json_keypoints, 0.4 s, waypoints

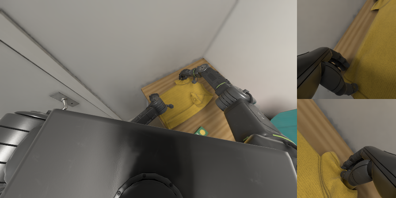R 620 -169 813, 2 3 -100, 54 84 4, 0, tips 14 39 102, 19 49 106, 4 46 105, -10 41 103, -23 43 91. L 383 7 827, 0 0 -100, -96 -29 0, 40, tips 13 -13 104, 18 -66 106, 3 -66 105, -10 -66 102, -23 -68 92. Base. Camera 111 10 1477, 40 7 -91, 18 -98 0
{"right": {"points": [618.1, -172.2, 933.1, 615.1, -177.1, 812.8, 625.8, -160.3, 813.6], "thumb": [13.8, 38.6, 102.0], "index": [18.5, 49.3, 106.0], "middle": [3.7, 46.4, 104.9], "ring": [-10.1, 40.9, 102.7], "little": [-22.8, 42.7, 91.4]}, "left": {"points": [383.9, 6.8, 947.4, 354.8, -1.8, 827.5, 412.0, 15.8, 827.3], "thumb": [12.8, -13.3, 104.5], "index": [17.6, -65.5, 105.5], "middle": [3.4, -65.8, 105.3], "ring": [-10.4, -66.0, 102.0], "little": [-23.4, -68.0, 92.0]}, "base": [0.0, 0.0, 0.000]}

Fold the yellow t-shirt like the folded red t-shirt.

{"right": {"points": [617.6, -171.1, 930.9, 614.3, -177.3, 810.7, 625.0, -160.4, 811.2], "thumb": [16.8, 61.0, 88.8], "index": [16.4, 29.2, 96.9], "middle": [4.3, 37.3, 100.9], "ring": [-11.0, 41.3, 102.5], "little": [-22.8, 42.6, 91.4]}, "left": {"points": [383.7, 7.1, 935.8, 354.4, -1.6, 816.0, 411.8, 16.1, 815.7], "thumb": [12.9, -12.9, 104.5], "index": [17.6, -65.6, 105.5], "middle": [3.4, -66.2, 105.0], "ring": [-10.5, -65.7, 102.0], "little": [-23.5, -68.2, 91.2]}, "base": [0.2, -0.3, 0.001]}
